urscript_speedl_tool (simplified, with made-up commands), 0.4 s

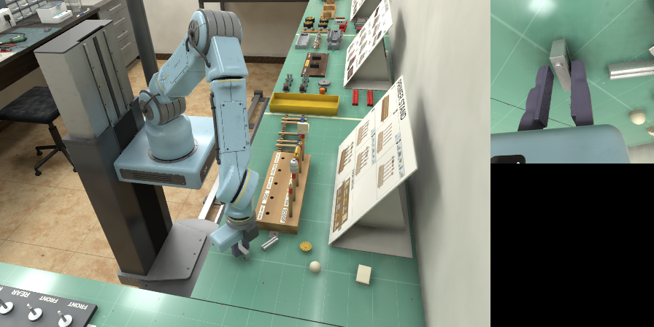R -54 714 598, 0 100 0, 76 0 65, 21. Base. Camera 743, -4 61 79, 100 7 0

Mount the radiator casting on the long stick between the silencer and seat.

speedl(in_tool([-0.001, 0.000, 0.014, 0.00, 0.00, 0.00]), a=5)
rq_move(182)
set_base([0.000, 0.000, 0.000])
